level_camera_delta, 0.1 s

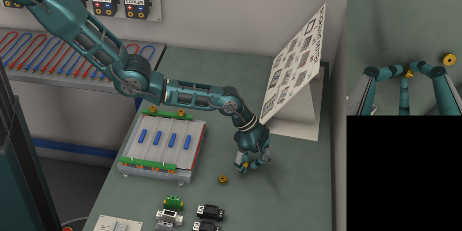R 188 1000 916, 0 100 0, -96 0 28, 20, tips 0 -13 149, 18 11 152, -18 11 152. Base. Camera 1022, -2 66 75, 100 4 0

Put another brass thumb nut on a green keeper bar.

R500483500500500500485t500500500i490494496m510495496 B500500500
